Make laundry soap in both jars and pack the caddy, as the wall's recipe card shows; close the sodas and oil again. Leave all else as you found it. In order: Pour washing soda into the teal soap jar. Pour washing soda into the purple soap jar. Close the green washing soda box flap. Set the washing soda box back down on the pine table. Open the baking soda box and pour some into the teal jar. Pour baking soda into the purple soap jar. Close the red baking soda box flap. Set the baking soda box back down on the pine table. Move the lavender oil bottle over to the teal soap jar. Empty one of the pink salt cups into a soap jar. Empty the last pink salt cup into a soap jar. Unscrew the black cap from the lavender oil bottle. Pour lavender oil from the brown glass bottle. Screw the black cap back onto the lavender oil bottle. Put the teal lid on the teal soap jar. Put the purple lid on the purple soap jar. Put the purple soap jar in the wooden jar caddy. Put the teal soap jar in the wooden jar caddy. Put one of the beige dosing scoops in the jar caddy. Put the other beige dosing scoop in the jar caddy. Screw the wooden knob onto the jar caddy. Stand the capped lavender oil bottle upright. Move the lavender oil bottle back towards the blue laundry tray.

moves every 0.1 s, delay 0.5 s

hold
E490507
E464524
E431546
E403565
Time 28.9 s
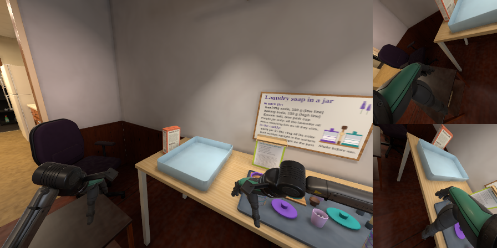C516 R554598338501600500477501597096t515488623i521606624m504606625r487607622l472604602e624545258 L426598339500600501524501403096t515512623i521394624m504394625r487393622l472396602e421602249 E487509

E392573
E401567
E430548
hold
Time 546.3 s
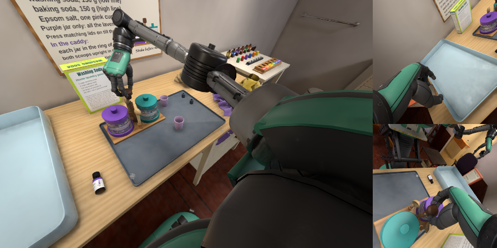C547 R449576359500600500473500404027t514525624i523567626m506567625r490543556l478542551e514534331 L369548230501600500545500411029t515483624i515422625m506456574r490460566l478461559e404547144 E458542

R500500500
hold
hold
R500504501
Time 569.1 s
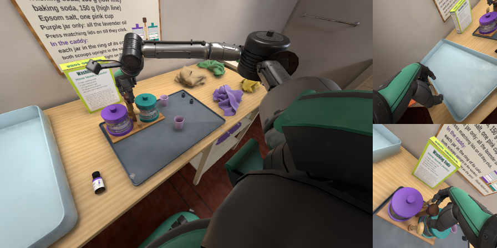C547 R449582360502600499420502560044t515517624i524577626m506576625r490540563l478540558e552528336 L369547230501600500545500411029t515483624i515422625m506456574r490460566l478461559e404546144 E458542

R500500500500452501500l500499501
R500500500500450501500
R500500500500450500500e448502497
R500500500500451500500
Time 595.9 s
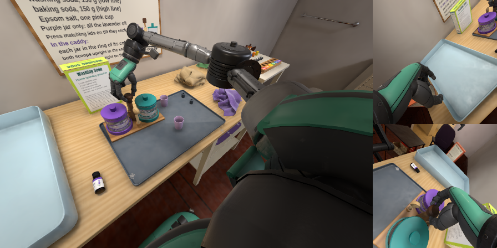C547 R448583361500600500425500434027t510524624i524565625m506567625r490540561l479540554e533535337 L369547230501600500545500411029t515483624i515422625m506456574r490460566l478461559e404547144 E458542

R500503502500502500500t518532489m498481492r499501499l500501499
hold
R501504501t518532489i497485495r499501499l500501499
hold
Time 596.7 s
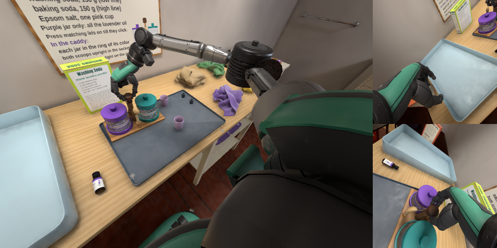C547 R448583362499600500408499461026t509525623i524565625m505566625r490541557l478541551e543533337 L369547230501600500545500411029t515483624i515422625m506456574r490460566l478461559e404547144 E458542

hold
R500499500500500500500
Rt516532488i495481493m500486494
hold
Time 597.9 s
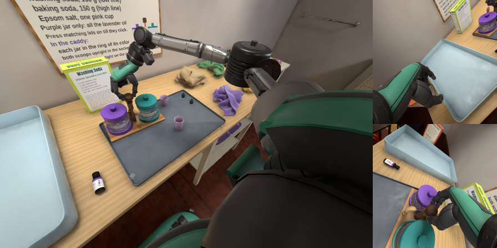C547 R448583362500600500409500460026t513524624i525567626m505564625r490543556l478542550e543533337 L369547230501600500545500411029t515483624i515422625m506456574r490460566l478461559e404546144 E458542

Rt502491500i500509500m500510500r500499502l500499503
Rt502493500m500510500r500498506l501497504
Rt502497500r500499504l501498506
Ri499501499r500498506l500499503
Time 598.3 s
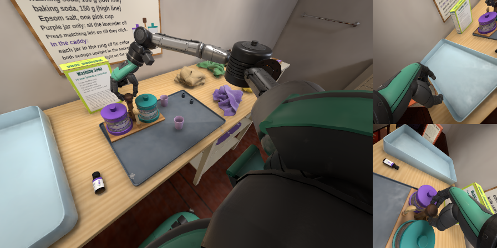C547 R448583362499600500408499460031t512522624i525570626m506567625r490543556l478542550e543533337 L369547230501600500545500411029t515483624i515422625m506456574r490460566l478461559e404546144 E458542

Ri499500500r500499505l500500502
Rr500498503l500500502
R501499499500501500500r500500502
R502496498500502499500l501500502
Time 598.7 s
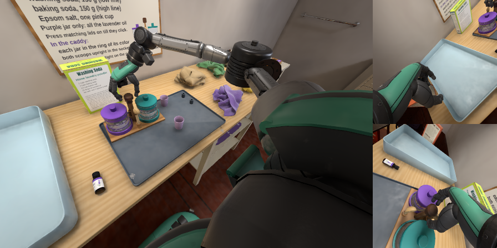C547 R448583362499600500408499461048t514514624i525578626m506577625r490542560l479539555e543533337 L369547230501600500545500411029t515483624i515422625m506456574r490460566l478461559e404546144 E458542

R502487499
R501478500l500500502
R501472498l500500501
R504468495
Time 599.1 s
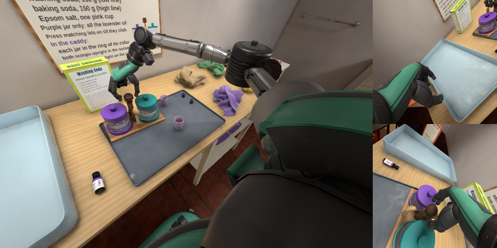C547 R448583362499600500408499461048t515515624i524578626m506578625r490540565l478539557e543533337 L369547230501600500545500411029t515483624i515422625m506456574r490460566l478461559e404546144 E458542

R508467491
R512467487e515487498
R514468485e518487497
R514470484e516489497
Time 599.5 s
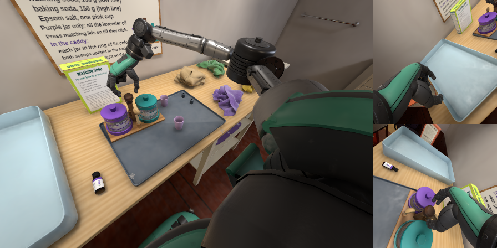C547 R448574361500600500407500462048t515515624i524578626m506578625r490540566l478539559e544530337 L369547230501600500545500411029t515483624i515422625m506456574r490460566l478461559e404546144 E458542

R511477487
R508484492499500500500
R504492496
hold
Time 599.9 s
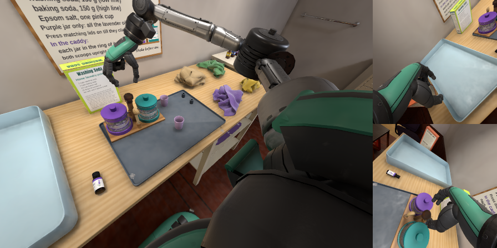C547 R453560356500600501407500462048t515515624i524578626m506578625r490540566l478539559e550525336 L369547230501600500545500411029t515483624i515422625m506456574r490460566l478461559e404546144 E458542

hold
hold
hold
Lt500502500i500497501m500500502
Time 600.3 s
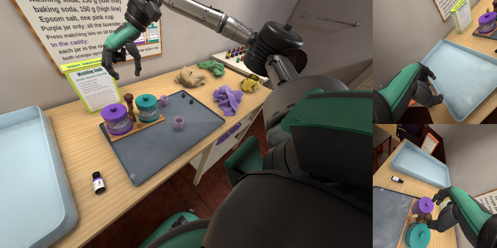C547 R456553352500600500407500462048t515515624i524578626m506578625r490540566l478539559e553523336 L369548230501600500545500411029t515483624i515422625m506456574r490460566l478461559e404547144 E458542

Lt500510502i502489502m499498518
Lt500520501i504481501m499483538
Lt501523499i507481499m500450545
Lt500518497i506484497m500446531
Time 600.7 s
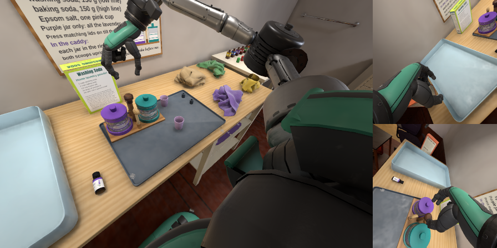C547 R456553352500600500407500462048t515515624i524578626m506578625r490540566l478539559e553523336 L369548230501600500545500411029t515483624i515422625m506456574r490460566l478461559e404547144 E458542

Li504490498m501457511
Li502495499m501480501
hold
hold
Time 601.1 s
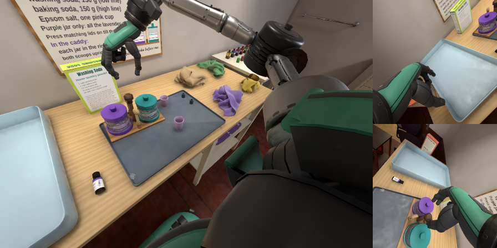C547 R456553352500600500407500462048t515515624i524578626m506578625r490540566l478539559e553523336 L369548230501600500545500411067t515502625i519404626m505438614r490460566l478461559e404547144 E458542

R509499501500504500500
R521499502500510500500
R537497504500517500500
R550497506500523500500
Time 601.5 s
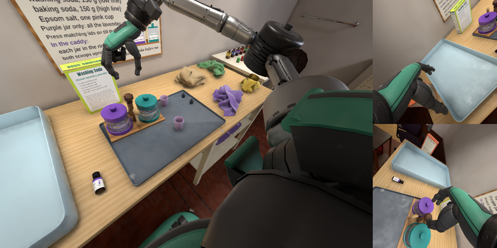C547 R456553352500600500407500462048t515515624i524578626m506578625r490540566l478539559e553523336 L369548230501600500545500411096t515512623i523394624m506395626r490460566l478461559e404547144 E458542

R558496506500526500500
R560496506500527500500
R559496506500528499500
R559496506500528499500
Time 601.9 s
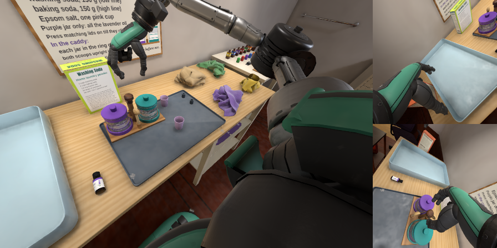C547 R465553353500600500403500476048t515515624i524578626m506578625r490540566l478539559e564524333 L369548230501600500545500411096t515512623i524394624m506394626r490460566l478461559e404547144 E458542

R557497506500527499500
R554497506500525499500e531514468
R541498504500519499500e521512476
R527498503500513499500e512508485
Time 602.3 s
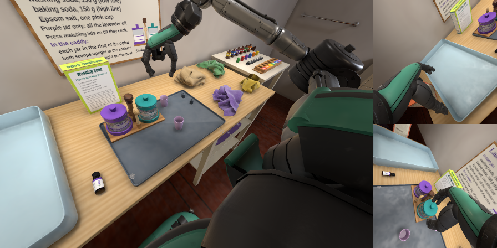C547 R490551355499600500401499517048t515515624i524578626m506578625r490540566l478539559e587528321 L369548230501600500545500411096t515512623i524394624m506394626r490460566l478461559e404547144 E458542

R512498502500506499500e506503494
R503500501e501501499
hold
hold
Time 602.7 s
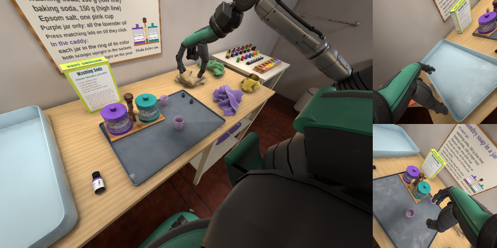C547 R513550357499600500414499551048t515515624i524578626m506578625r490540566l478539559e601534307 L369547230501600500545500411096t515512623i524394624m506394626r490460566l478461559e404546144 E458542

hold
Le499506503
Le497512508
Le496515511
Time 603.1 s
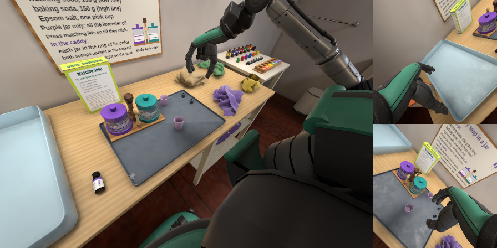C547 R516550358500600500417500555048t515515624i524578626m506578625r490540566l478539559e602535305 L369547230501600500545500411096t515512623i524394624m506394626r490460566l478461559e404546144 E458542

Le496516512
Le495517515
Le495519517
Le495519520
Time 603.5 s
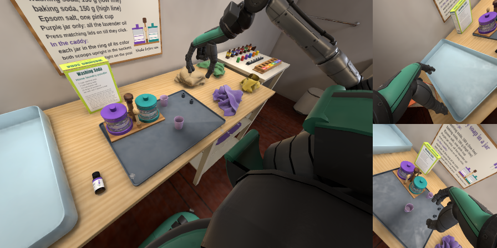C547 R516550358500600500417500555048t515515624i524578626m506578625r490540566l478539559e602535306 L369547230501600500545500411096t515512623i524394624m506394626r490460566l478461559e403549146 E458542

Le496517519
hold
hold
hold
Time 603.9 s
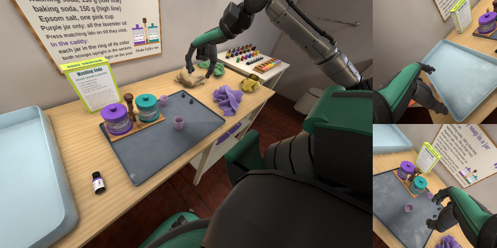C547 R516550358500600500416500555048t515515624i524578626m506578625r490540566l478539559e602535306 L369547230501600500545500411096t515512623i524394624m506394626r490460566l478461559e402557152 E458542

L508500504500499500500t500491502i500504501m500503500e501496495
L517500511500498500500t500485501i500509501m500509499e500490492
L530499520500497500500t500484501i500514501m500511500e498486494
L542499528500496500500t500489500i500512500m500512500
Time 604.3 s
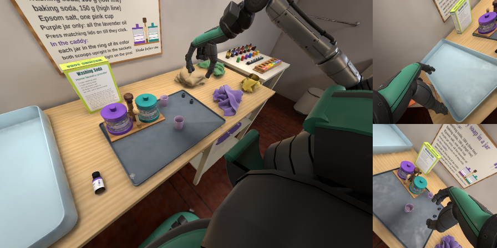C547 R516550358500600500416500555048t515515624i524578626m506578625r490540566l478539559e602535306 L369547230501600500545500411096t515512623i524394624m506394626r490460566l478461559e401561157 E458542

L547499531500496500500t500489500i500511500m500512500e490474502
L548500531500495500500t500486500i500511500m500512500e487469506
L541500527500495500500t500487500i500511500m500512500e487469509
L533500522501496499500t500490500i500511500m500512500e488484518
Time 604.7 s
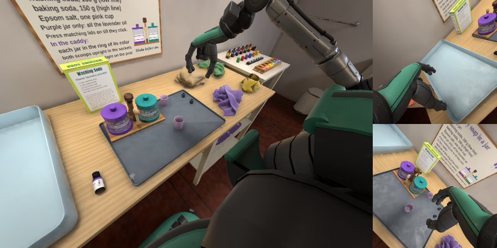C547 R516550358500600500416500555048t515515624i524578626m506578625r490540566l478539559e602535306 L376548235501600500547500412080t515498624i523404626m506402625r490460566l478461559e400557155 E458542

L530500520501497499500t500498500i500506500m500511500e486503533
L535499523500497499500t500498500i500505500m500505500e483506546
L543499529500496500500e482495554
L546503532500496500500t501487497i500508498m500505498r500500499l501500499e486485555
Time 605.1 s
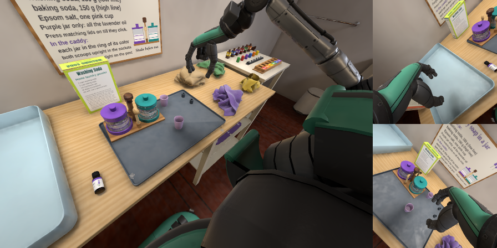C548 R516550358500600500417500555048t515515624i524578626m506578625r490540566l478539559e602535305 L395547248499600499553500415050t515483624i523419626m506418625r490460566l478461559e395544156 E458542

L545510530500496500500t500499500i500502500m500501500r500500501l501500500e492480551
L540523525500496500500t501490498i500506499m500506499r500500499l500500499e496481538
L532537520500496500500t500505501i500498501m500499501r500500501l500500501e499489527
L526547517500497500500e501505524
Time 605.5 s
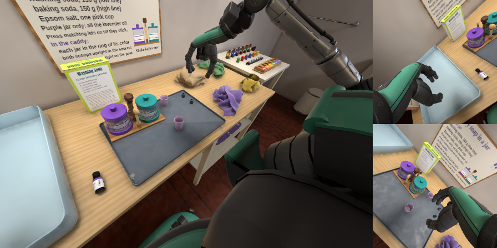C547 R516550358500600500416500555048t515515624i524578626m506578625r490540566l478539559e603535306 L411547258500600500558500418038t515479624i523427626m506427625r490460566l478461559e389544175 E458542

L524552515500498500500
L523552515500498499500
L523550514500498499500
L520543512500498500500
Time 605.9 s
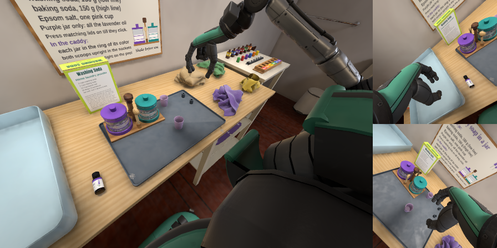C547 R516550358500600500416500555048t515515624i524578626m506578625r490540566l478539559e602535305 L428557270499600500563500422025t515471623i523432625m506431625r490460565l479461559e386537193 E458542

L514530508
L508517504e503506508
hold
hold
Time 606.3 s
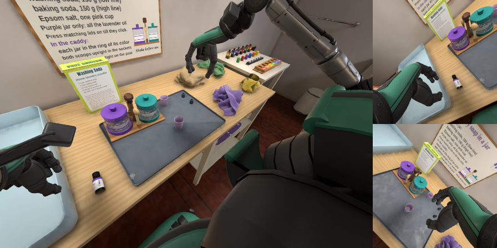C547 R516550358500600500416500555048t515515624i524578626m506578625r490540566l478539559e602535305 L438579276500600499565499424033t515477624i523429626m506429625r490460566l479461560e389547204 E458542

hold
hold
L500500500
Lt500504501i500495501m500504498
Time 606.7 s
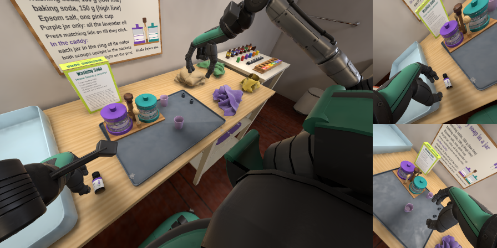C547 R516550358500600500416500555048t515515624i524578626m506578625r490540566l478539559e602535306 L443588279500600499566500425033t515477624i523429626m506429625r490460566l479461560e391551209 E458542

Lt500514502i498483502m499517487
Lt500525501i495474500m499526469
Lt500527499i493475498m500522460
Lt500521497i494482496m501509469
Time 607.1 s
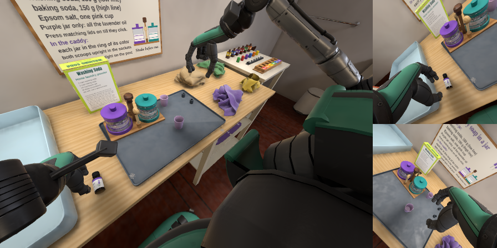C547 R516550358500600500416500555048t515515624i524578626m506578625r490540566l478539559e602535306 L442588279500600499566500425033t515477624i523429626m506429625r490460566l479461560e391551209 E458542

Lm501501481
hold
Lm500500496
L500499500500498500500t500498501i499508502
